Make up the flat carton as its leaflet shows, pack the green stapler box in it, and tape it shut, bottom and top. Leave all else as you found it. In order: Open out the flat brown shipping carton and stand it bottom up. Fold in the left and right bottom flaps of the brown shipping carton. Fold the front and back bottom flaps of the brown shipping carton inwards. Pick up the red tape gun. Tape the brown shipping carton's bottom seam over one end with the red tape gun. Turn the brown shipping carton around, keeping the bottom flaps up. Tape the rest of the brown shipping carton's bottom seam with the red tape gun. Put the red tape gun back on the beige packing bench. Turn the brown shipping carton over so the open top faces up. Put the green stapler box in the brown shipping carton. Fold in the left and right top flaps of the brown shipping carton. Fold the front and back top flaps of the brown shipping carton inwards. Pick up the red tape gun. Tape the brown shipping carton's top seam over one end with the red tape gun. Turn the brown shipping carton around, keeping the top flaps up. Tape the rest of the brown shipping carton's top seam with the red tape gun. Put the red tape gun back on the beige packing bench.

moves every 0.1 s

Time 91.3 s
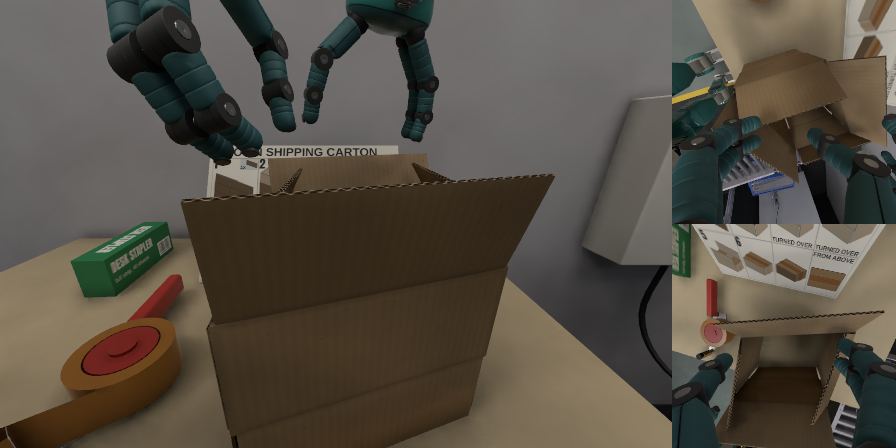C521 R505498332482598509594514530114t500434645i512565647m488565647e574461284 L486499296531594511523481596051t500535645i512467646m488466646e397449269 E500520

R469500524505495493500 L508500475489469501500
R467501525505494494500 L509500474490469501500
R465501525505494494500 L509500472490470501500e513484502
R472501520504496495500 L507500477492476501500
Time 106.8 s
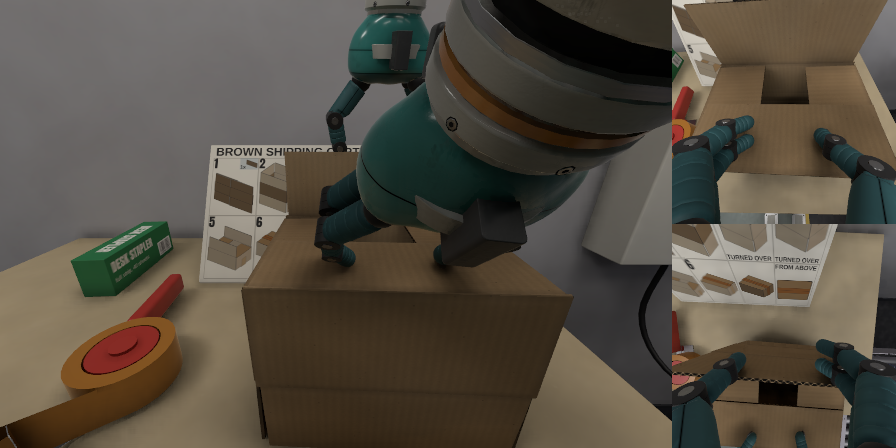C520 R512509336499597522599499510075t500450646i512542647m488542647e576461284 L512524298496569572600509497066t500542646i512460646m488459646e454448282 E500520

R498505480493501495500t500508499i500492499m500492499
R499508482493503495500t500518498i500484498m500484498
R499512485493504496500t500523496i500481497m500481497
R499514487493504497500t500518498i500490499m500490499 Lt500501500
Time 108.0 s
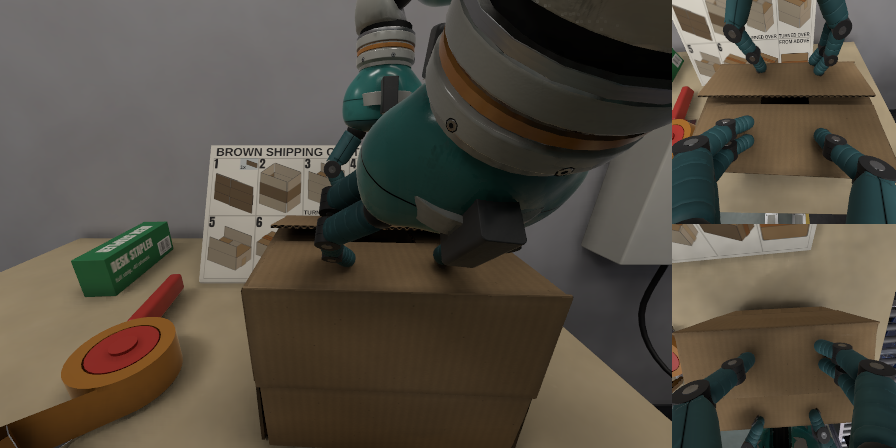C520 R512523325501600495600499497067t500459645i512541647m488545646e572469285 L512524298496569572600509497065t500542645i512460646m488459646e454448282 E500520

R500507505t500494501
Rm500497500
Rm500497500
Rt500496501m500499500 Lm500501501
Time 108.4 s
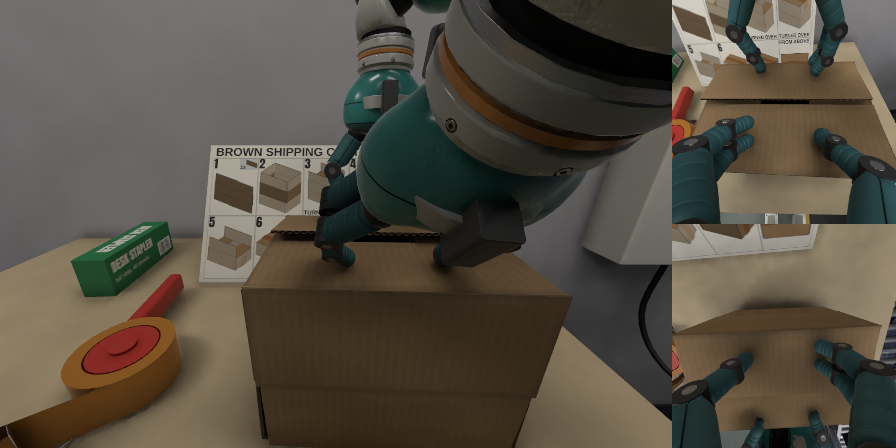C520 R512523326501600493600499498067t500457645i512541647m488541647e571469286 L512524298496569572600509497065t500542645i512460646m488459646e454448282 E500520

R499505502500501499500 Lt500502501
hold
hold
R499507499t500496501
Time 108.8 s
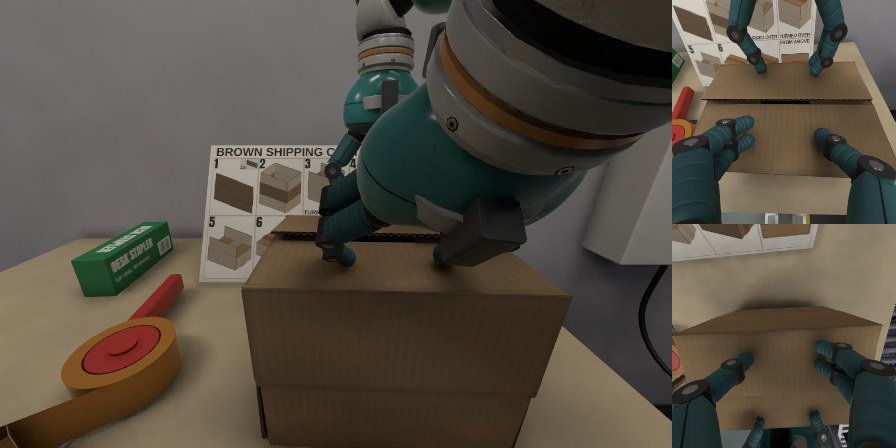C520 R512523326500600493600499497066t500458645i512541647m488541647e571469286 L512524298495569572600509497065t500542646i512460646m488459647e454448282 E500520

R499506498 L499505498497500502500
R499492505 L498493494490502500500
R500476514501498499500 L497478491483503497500m500500499
R500466513503492501500 L495469493484502496500t500501500
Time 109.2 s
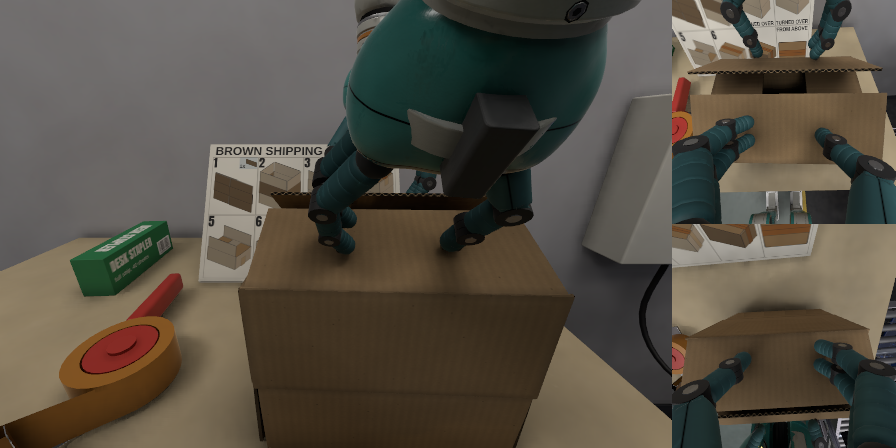C521 R512517329501600494600499499070t500454646i512541647m488541647e570467285 L511517295500579561600505494067t500543646i512460646m488460647e448445282 E500520

R501467505506484503500t500502499 L493468496488501497500
R504473499507478505500t500504499 L489473500491499499500t500499499m500499500
R505479497508474506500 L483478503493498499500
R505483496508473506500 L473481506492497499500
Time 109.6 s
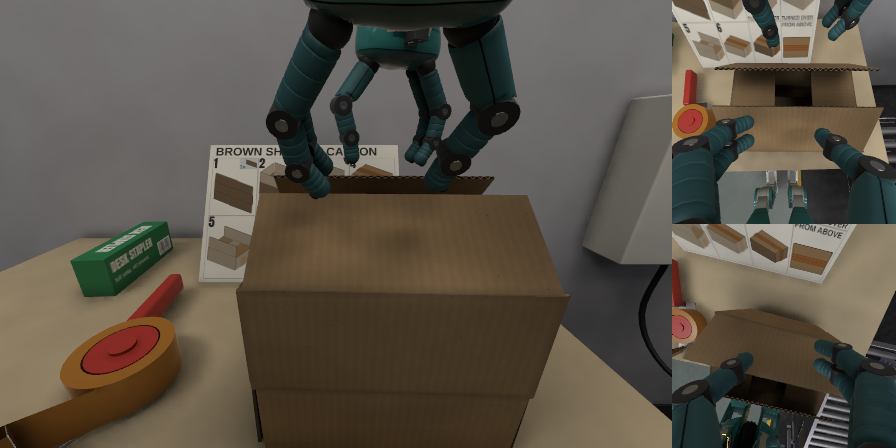C521 R513506328493600505594505533066t500457645i512541647m488541647e576461284 L505506295501586551600502494066t500543645i512460646m488459647e435439280 E500520

R505484495508474506500 L465483508490496499500
R507486493508476506500 L458485510488495498500
R509490492507478506500 L454488511487494498500e450500485
R509494492506479505500 L450494512486494498500e451503483
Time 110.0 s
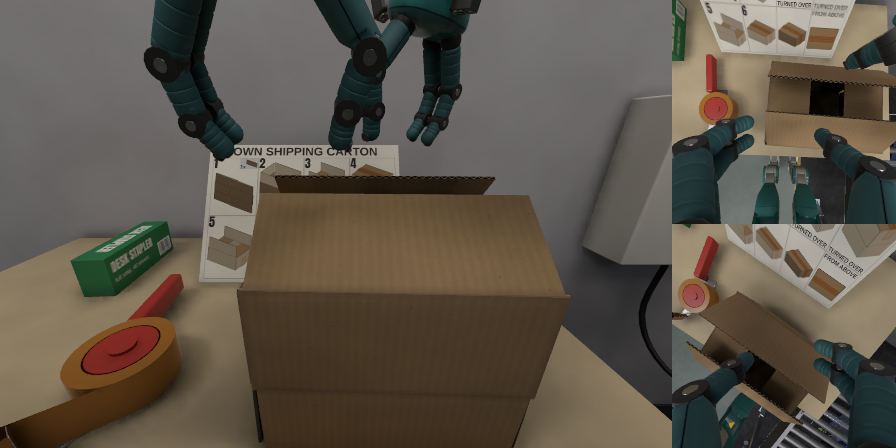C521 R516500326481597513577506564066t500458645i512541647m488541647e587461280 L487500299501594535600499502066t500542645i512460646m488459647e415438275 E500520

R509496492505480505500 L449498512486494498500
R509500492505482504500 L449505512485494498500
R509498492505483504500 L450508512486494498500
R509500492505484504500 L450514512486494498500
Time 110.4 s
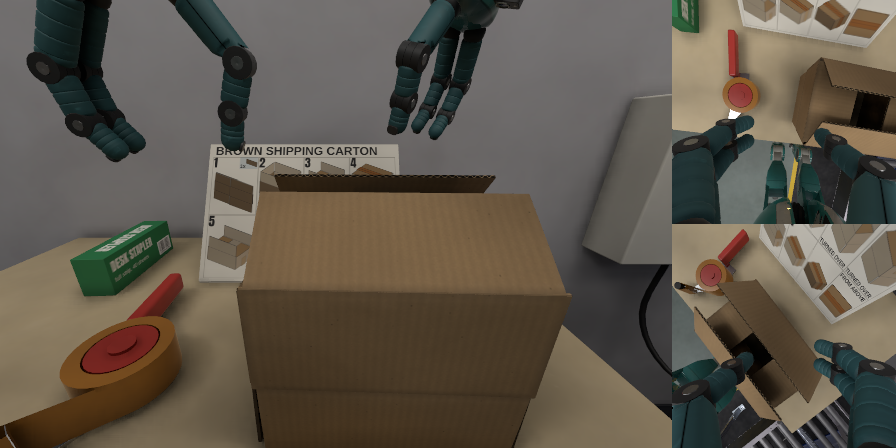C521 R520498322472595515557504582066t500458645i512541647m488541647e597463276 L465502303502599515599496511066t500542645i512460646m488459647e397442267 E500520

R509501492504484504500 L451516512486494499500
R508501493504484504500 L452519512486494499500
R509500493505485504500 L453521511486494498500e484513490
R508500493504487503500 L454523511486495498500e487513492
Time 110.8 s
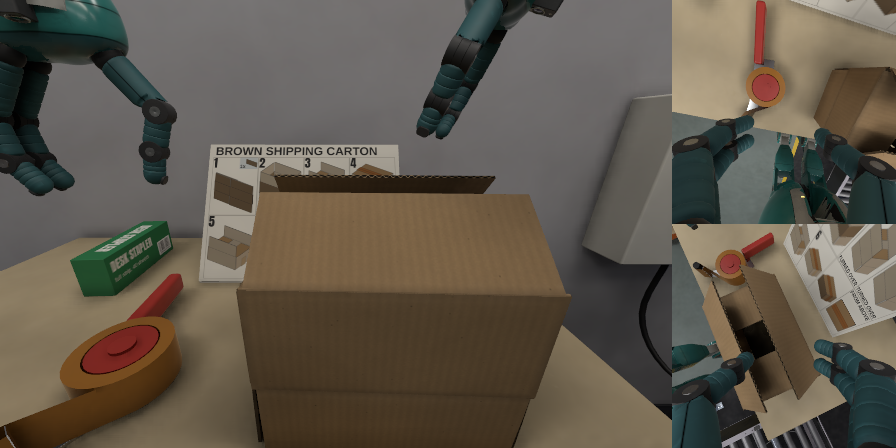C521 R523498319463592515537500593066t500458645i512541647m488541647e604466272 L444510308505600494598496520066t500542645i512460646m488459647e387449262 E500520

R508499492503489502500 L455525510487495498500e491514496
R507500493502492502500 L457531510488495499500
R507499494502493502500 L460533510490496499500
R506498495502493502500 L463536509490496499500
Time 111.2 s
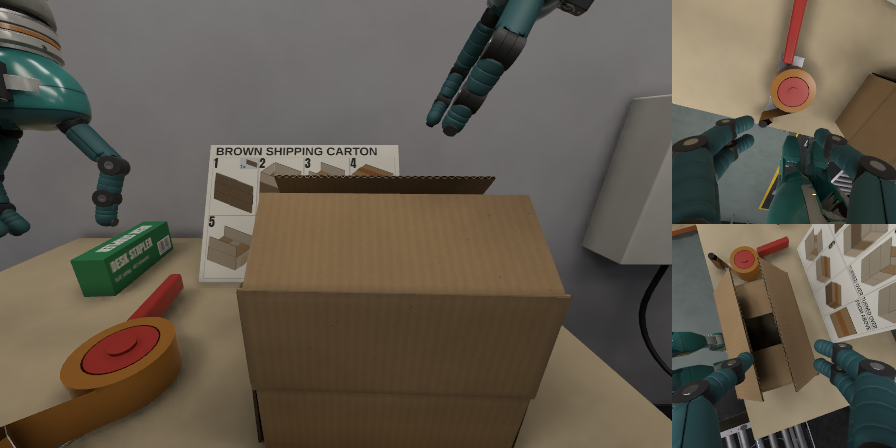C521 R526497316458590513525497597066t500458645i512541647m488541647e609467268 L427523311509597477596497527066t500542645i512460646m488459647e384456261 E500520

R506499495501494501500 L466539508490496499500
R506499495501494501500 L468541507491496499500
R505498496502494501500 L471540506492496499500
R503499497 L483525504495498500500
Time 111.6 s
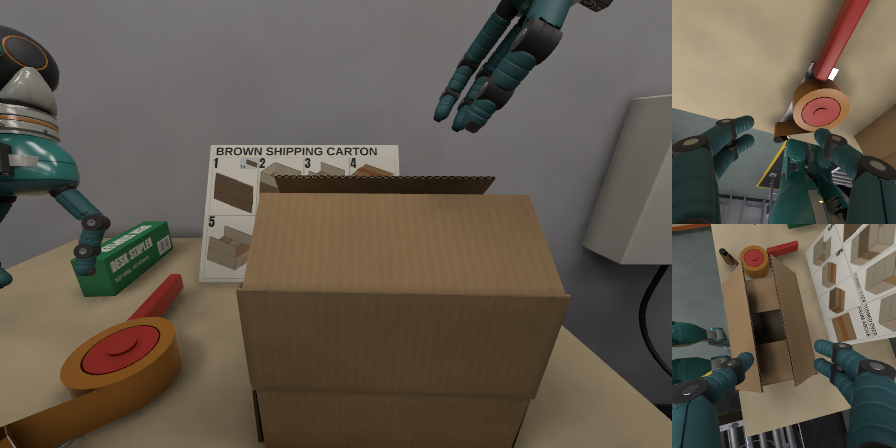C521 R528496314456589512516494598066t500458645i512541647m488541647e612468266 L414540314513593465594499533066t500542645i512460646m488459647e386466264 E500520

L494509501
hold
hold
hold
hold
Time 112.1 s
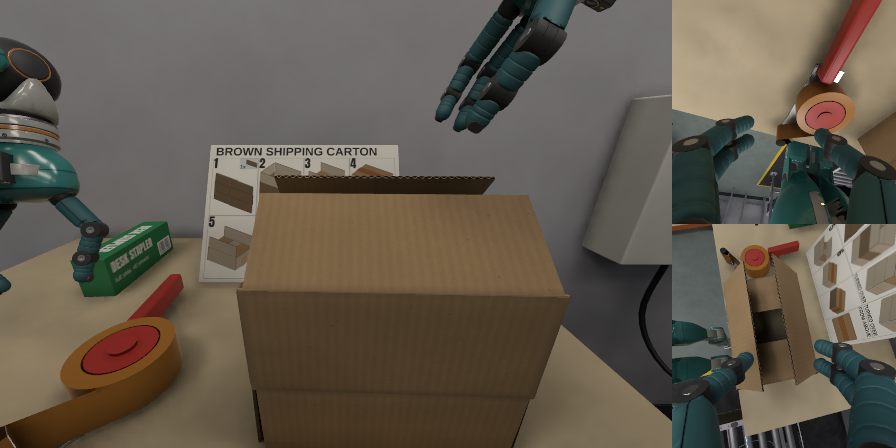C521 R529496314456589512516495599066t500458645i512541647m488541647e613468266 L413540314512593465595500533066t500542645i512460646m488459647e386468265 E500520

L501500501
R500501500
hold
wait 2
B501502495
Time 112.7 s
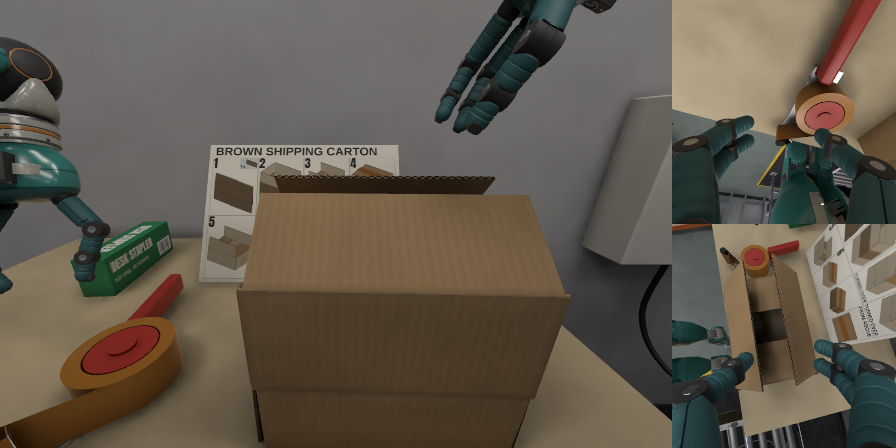C521 R529497314456589512516495598066t500458645i512541647m488541647e613468266 L413540314512593465594500533066t500542645i512460646m488459647e386468265 E500520

B502508484
R500500501 B504516468
B507524454
B509529446
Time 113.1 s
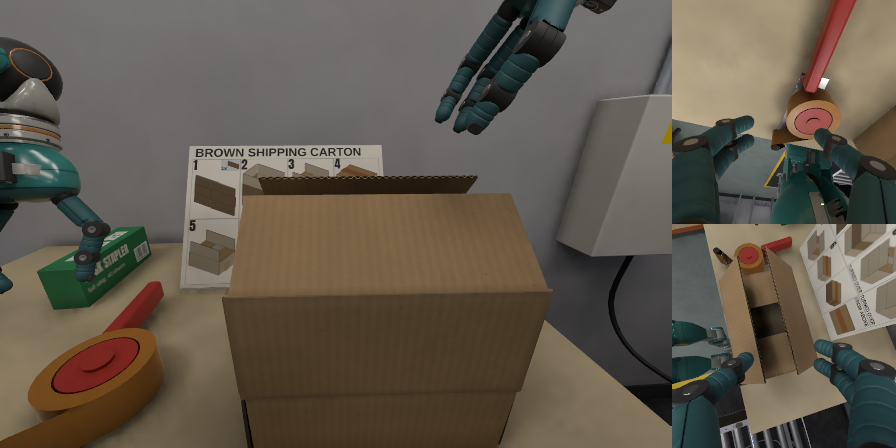C520 R529497314456589512516495598066t500458645i512541647m488541647e612468266 L413540314512593465594500533066t500542645i512460646m488459647e386468266 E500520

B509529445
B508526450
B506520460
B503512476
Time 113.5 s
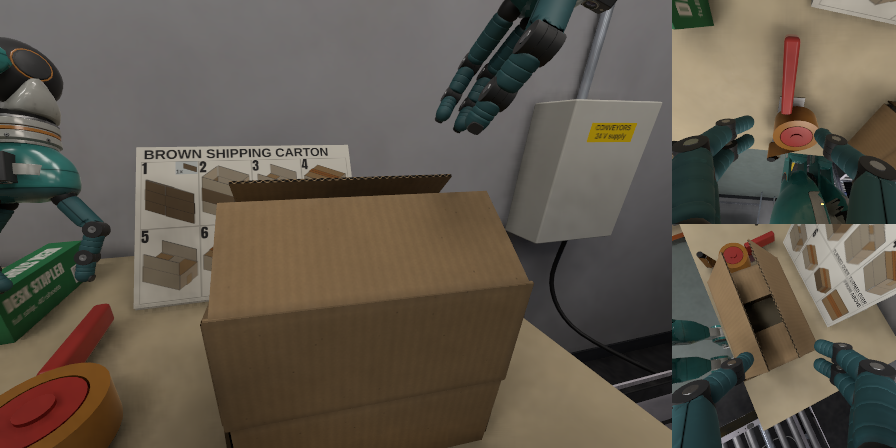C521 R529497314456589512516495598066t500458645i512541647m488541647e613468266 L413540314512593465595500533066t500542645i512460646m488459647e387468265 E500520

hold
hold
hold
hold
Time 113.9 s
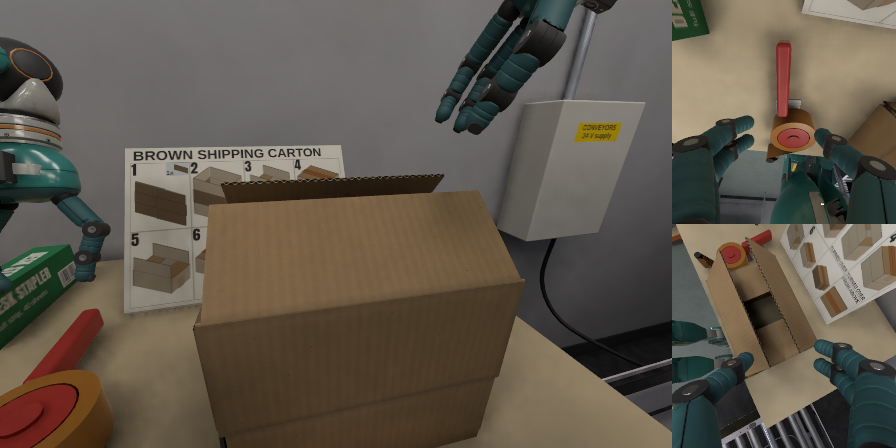C521 R529497314456589512516495598066t500458645i512541647m488541647e612468266 L413540314512593465595500533066t500542645i512460646m488459647e386468265 E500520

hold
hold
hold
hold
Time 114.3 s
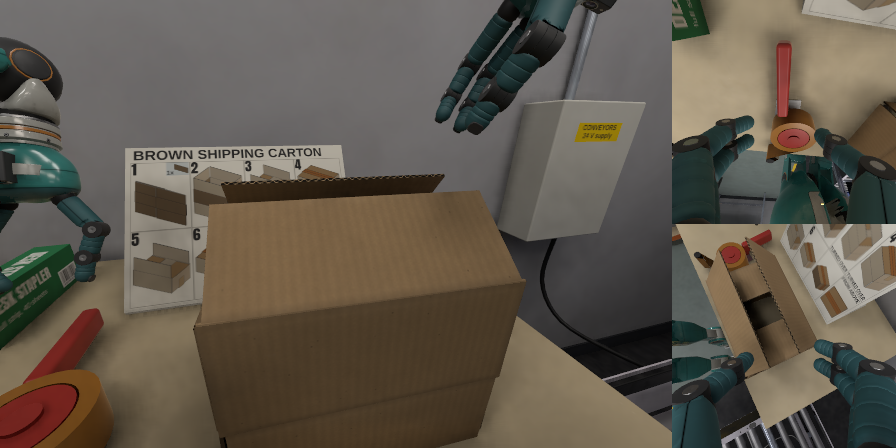C521 R529497314456589512516495598066t500458645i512541647m488541647e612468266 L413540314512593465594500533066t500542645i512460646m488459647e386468265 E500520

L500516498500499500500
L500531497
L501539496500498500500
L501536497500498500500
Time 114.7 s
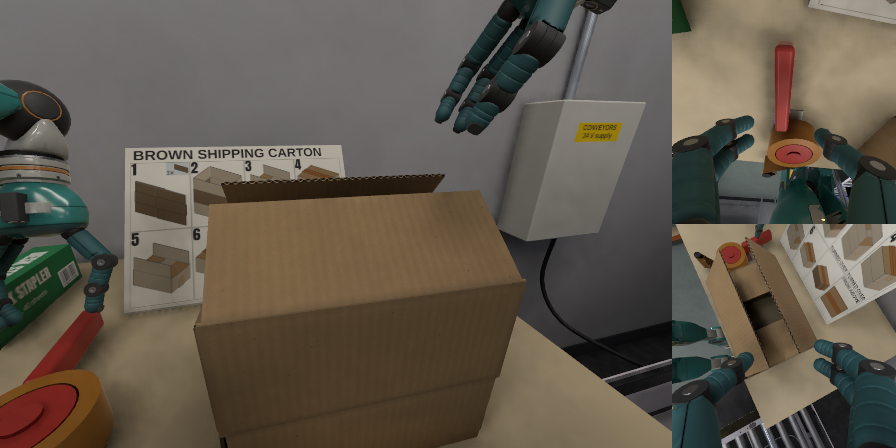C521 R529497314456589512516495599066t500458645i512541647m488541647e613468266 L414553313513593465594500535066t500542645i512460646m488459647e387473266 E500520

L501532496
L501527497
L500524498
L501522498
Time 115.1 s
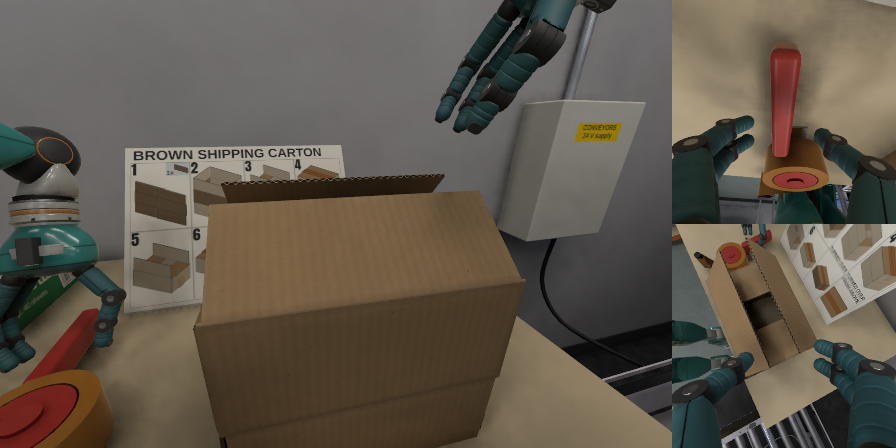C521 R529497314456589512516495598066t500458645i512541647m488541647e612468266 L414564312513593465594500535066t500542645i512460646m488459647e388480266 E500520

L500514499
hold
hold
hold
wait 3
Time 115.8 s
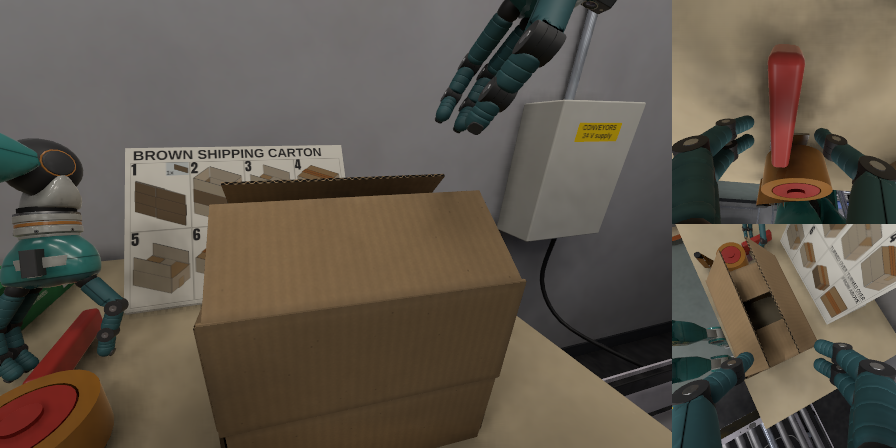C521 R529497314456589512516495598066t500458645i512541647m488541647e613468266 L414566311513593465594500535066t500542645i512460646m488459647e388481267 E500520

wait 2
Lt500495500i500505500m500505500
hold
Lt500495500i500505500m500505500
Lt500495500i500505500m500505500
Lt500495500i500505500m500505500
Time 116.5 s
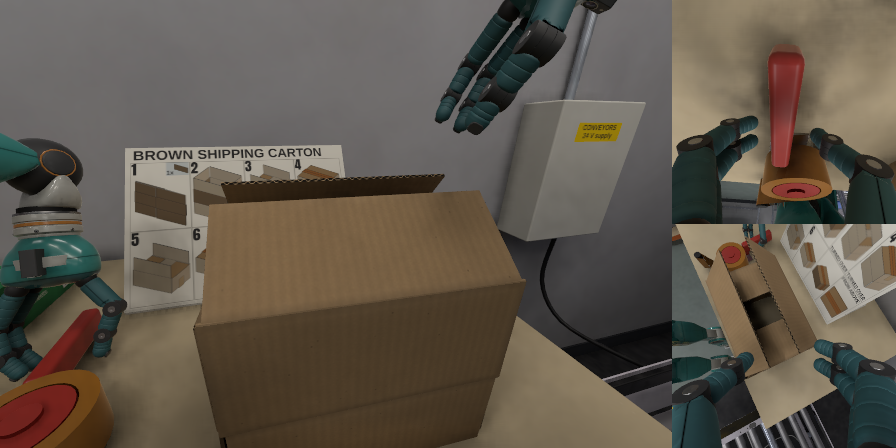C521 R529497314456589512516495599066t500458645i512541647m488541647e613468266 L414566311513593465594500535056t500537645i512465646m488464647e388481267 E500520

Lt500495500i500505500m500505500
Lt500495500i500505500m500505500
Lt500495500i500505500m500505500
Lt500495500i500505500m500505500
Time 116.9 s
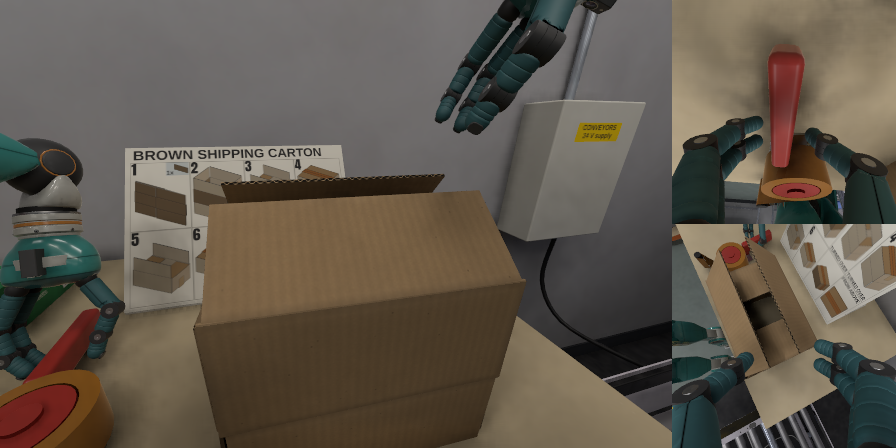C521 R529497314456589512516495599066t500458645i512541647m488541647e612468266 L414566311513593465594500535044t500531645i512470647m488470647e388481267 E500520

Lt500495500i500505500m500505500
Lt500495500i500505500m500505500
Lt500495500i500505500m500505500
Lt500495500i500505500m500505500
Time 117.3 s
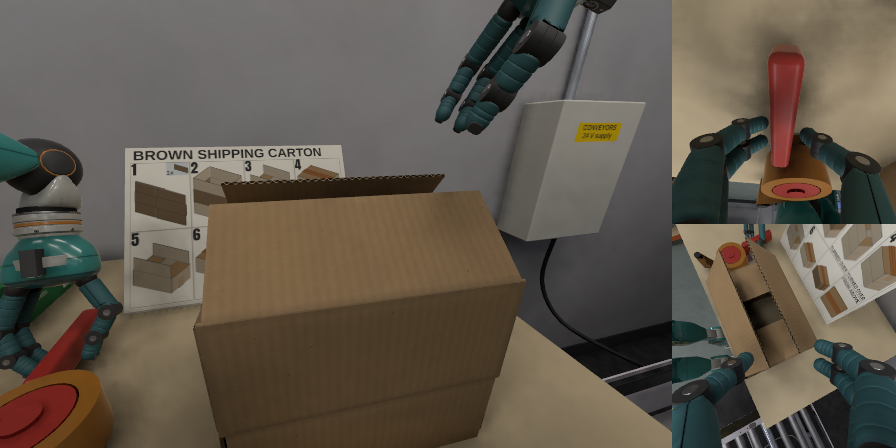C521 R529497314456589512516495599066t500458645i512541647m488541647e612468266 L414566311513593465594500535033t500525645i512476646m488475647e388481267 E500520

Lt500495500i500505500m500505500
Lt500495500i500505500m500505500
Lt500495500i500505500m500505500
Lt500495500i500500501m500505500
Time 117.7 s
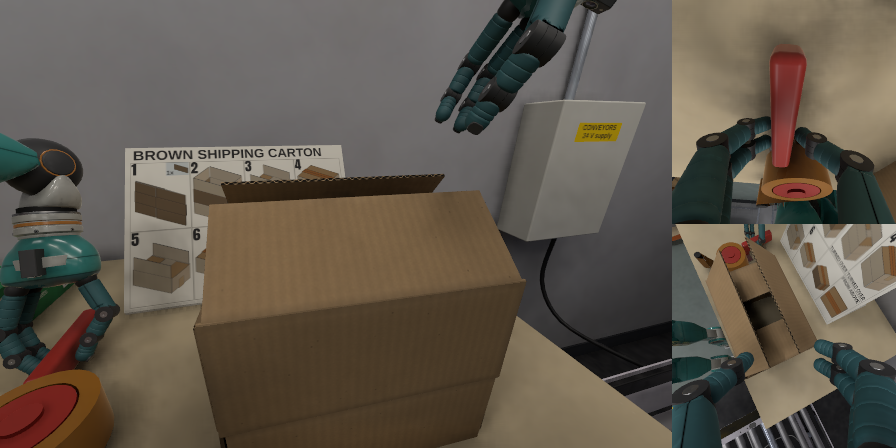C521 R529497314456589512516495598066t500458645i512541647m488541647e613468266 L414566311513593465594500535022t500520645i512481647m488480647e388481267 E500520

Lt500495500i500499500m500506500
Lt500497499i500504499m500504499
Lt500488495i500512496m500511496
L500500499t500479489i500518493m500518492
Lt500476487i500519492m500520491
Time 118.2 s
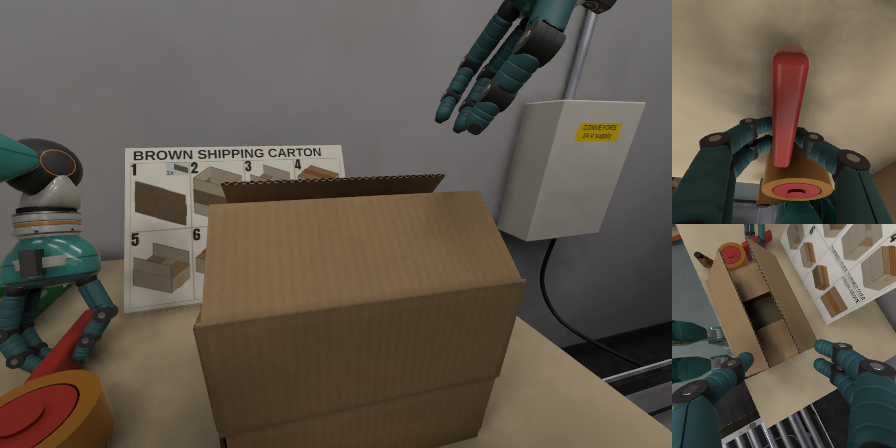C521 R529497314456589512516495599066t500458645i512541647m488541647e613468266 L414567311513593465594500535017t500517645i512483646m488483647e388481267 E500520

Lt500476488i500519493m500521492
Li500519493m500520492
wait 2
L501481497494500497500
L503464494487500495500
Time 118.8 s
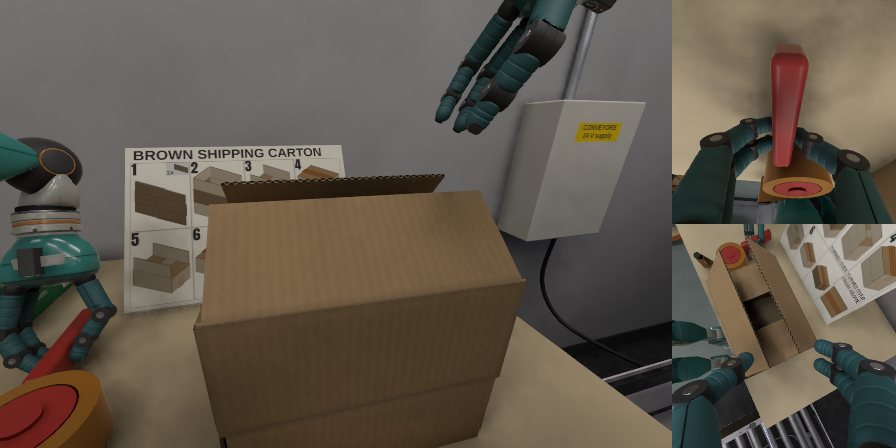C521 R529497314456589512516495599066t500458645i512541647m488541647e613468266 L414564310514591462594500535016t500516645i512483646m488483647e389481267 E500520

L504456491485500494500
L506457486485500494500
L506458482485499495500
L508461479486500495500
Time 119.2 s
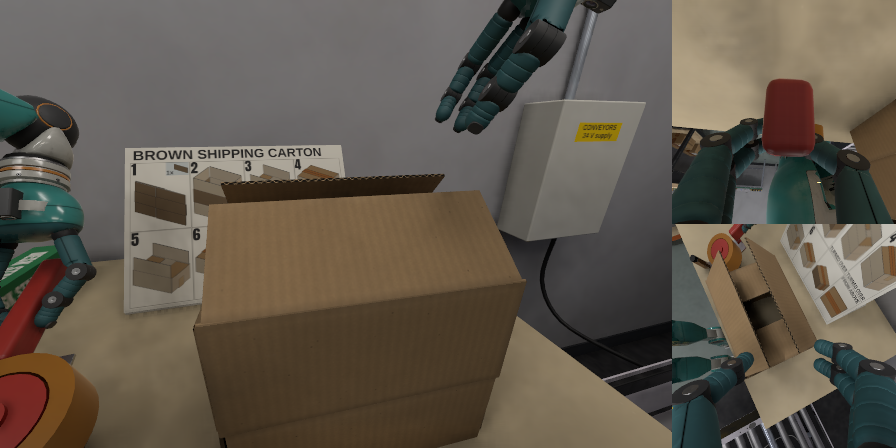C521 R529497314456589512516495598066t500458645i512541647m488541647e613468266 L416546305521580444593500536016t500517645i512484646m488484647e389476268 E500520

L509464476489500495500e492485494
L510467473492500497500
L511469469499500499500
L513472466507500502500
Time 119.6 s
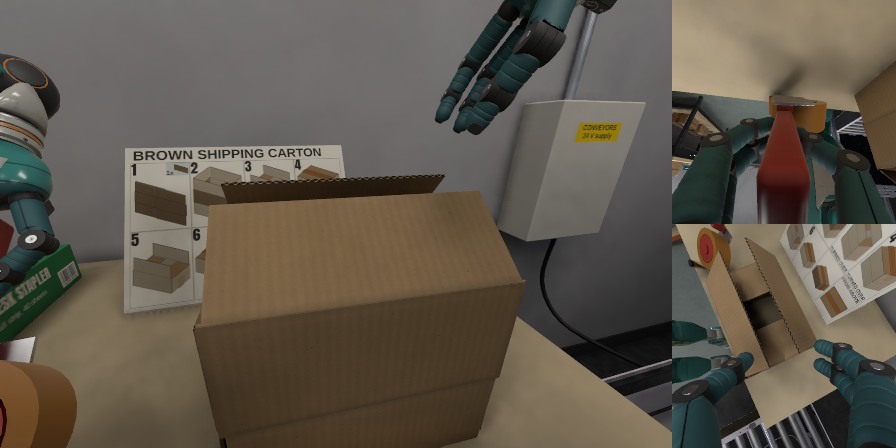C521 R529497314456589512516495599066t500458645i512541647m488541647e613468266 L421531293523574437594500535015t500516645i512484646m488484647e383468262 E500520

L514475463513500504500
L514476463517500506500
R500501500 L510470474519499506500
R499501500 L506462487519499506500
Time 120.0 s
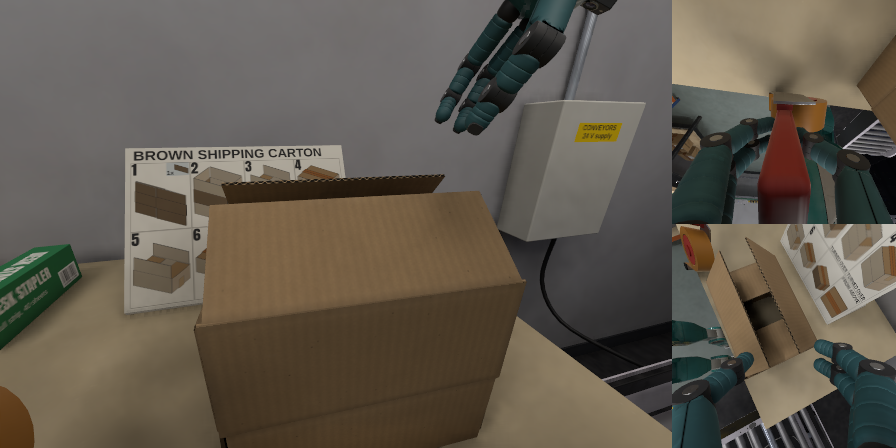C521 R529497314456589512516495599066t500458645i512541647m488541647e613468266 L426521279516589457594501535016t500517645i512484646m488484647e372456246 E500520

R498502500 L503453495518500505500
R498503500 L502448498517500504500
R498503499 L504446502513500499500
R498503499 L507447505510500493500e499483485
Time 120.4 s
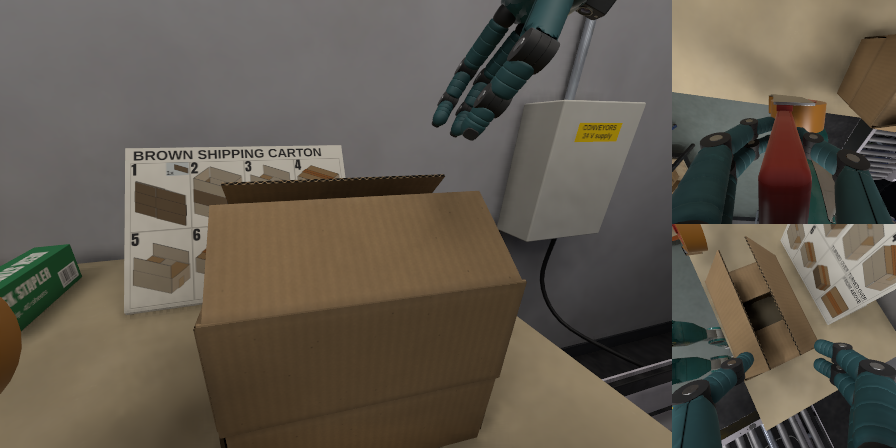C521 R528498314456589512516495598066t500458645i512541647m488541647e612469266 L427500279510598481594497535016t500517645i512484646m488484647e370447236 E500520

R498502500 L511449508508500490500
R498501500 L515450510508501490500
R498501500 L518451512508501491500
R498502499 L520453513509500490500i500517494m500520491
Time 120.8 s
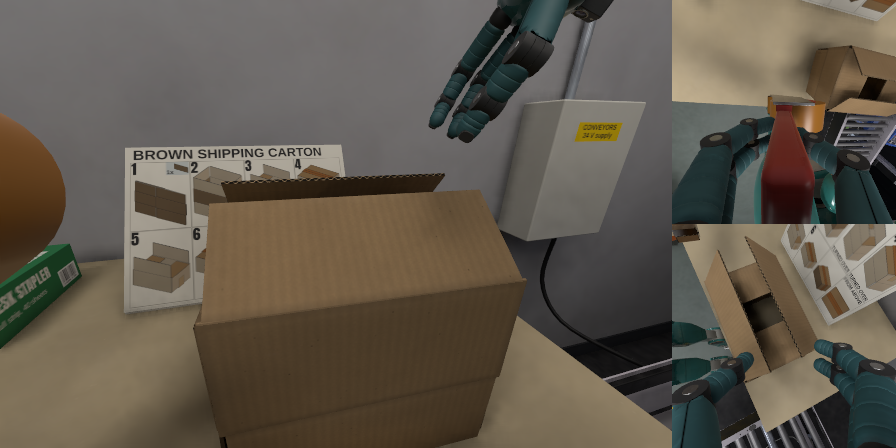C521 R527498314456589512516495598066t500458645i512541647m488541647e612469266 L433479283523597493592480533016t500517645i512484646m488484647e371442235 E500520

R499502499 L522454514510500488500
R499501499 L523455514512501487500
R499501500499500500500 L524457516513501486500e504493502
R498502500 L526460517513501486500e505492503
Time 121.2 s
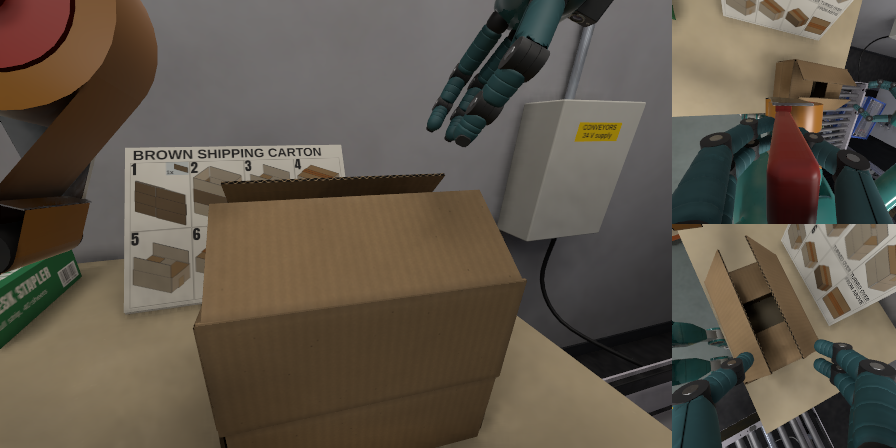C521 R526499313456589512516495599066t500458645i512541647m488541647e612469267 L443460290540591509587459527016t500517645i512484646m488484647e373439237 E500520

L529461519513501486500e506493506
R500502499 L528466518512500487500e506496508
R500500500 L518478512508500491500e503498504
hold
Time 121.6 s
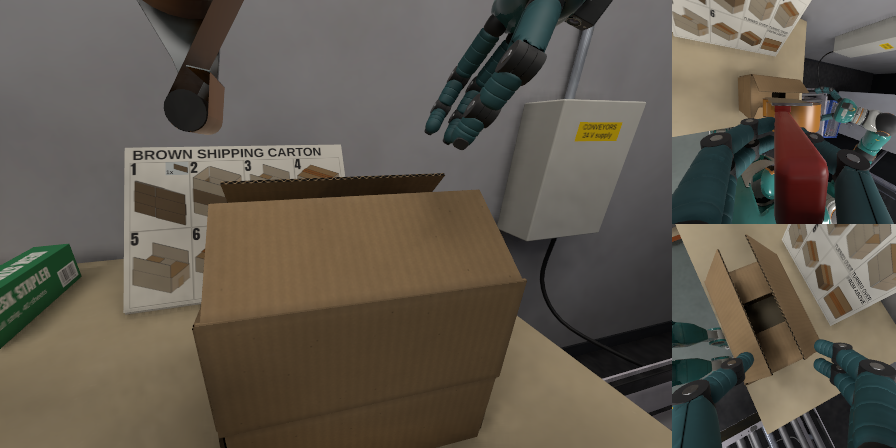C521 R526499313456589512516495599066t500458645i512541647m488541647e611469267 L454446297554581523580442518016t500517645i512484646m488484646e376436240 E500520

hold
hold
Lt500474486i500516494m500518492
hold
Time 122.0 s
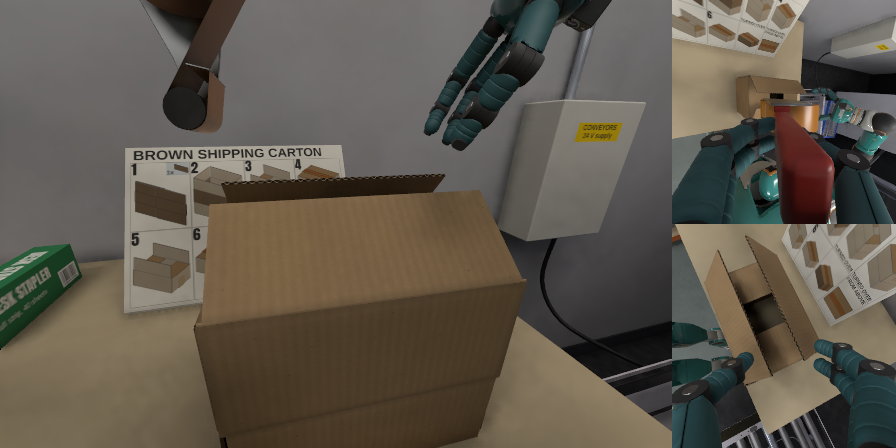C521 R526500313456589511516496599066t500458645i512541647m488541647e611470267 L454446297554581523579442518016t500518646i512484646m488485646e376436240 E500520

R501499499
hold
hold
hold
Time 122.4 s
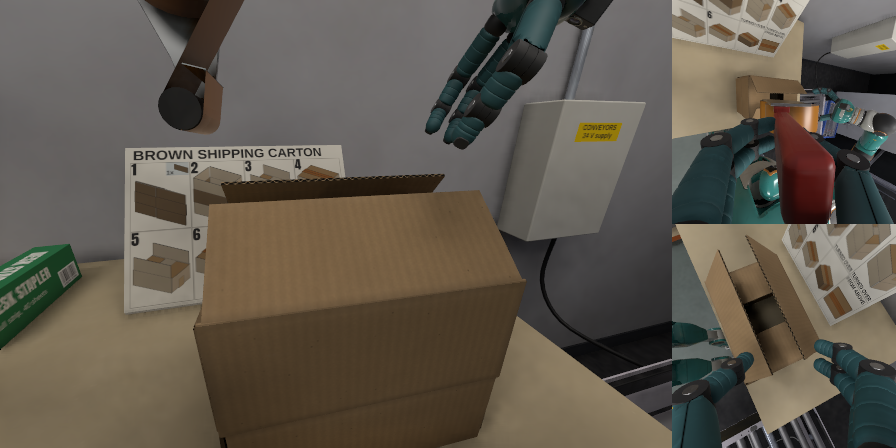C521 R526499313456589511516495599066t500458645i512541647m488541647e611470267 L454446297554581523579442518016t500517646i512484646m488484646e376436240 E500520

R490516497500499500500t500492500i500509500m500508500 L500499499501500497500
R482531495t500483500i500517500m500517500 L500502499503499495500
R483535495t500475500i500521500m500522500 L498512498505497492500
R489530497t500482501i500521500m500522500 L498522497506496489500
